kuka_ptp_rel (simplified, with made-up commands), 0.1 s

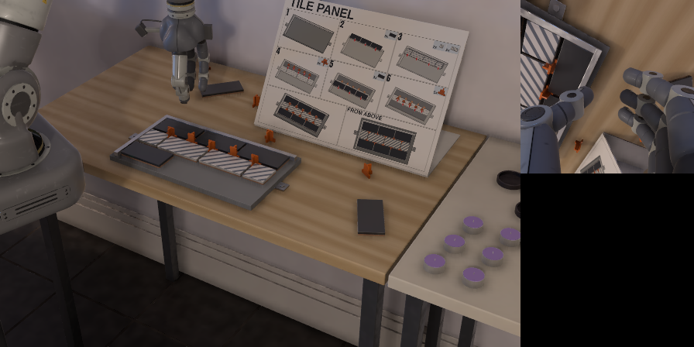R joints -23 34 4 103 -16 50 -31, 549 236 89, -1 0 -100, 70 72 -1, 35, tips 0 -31 176, 30 29 178, 0 28 178, -30 28 178. Torso joints 746. Base. Camera -239 -1129 906, 49 67 -56, 80 -60 -2

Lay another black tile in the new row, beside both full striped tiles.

PTP_REL {A1 0.16, A2 3.83, A3 0.69, A4 -6.71, A5 -1.89, A6 3.67, A7 -4.17}
GRIP(35.0)
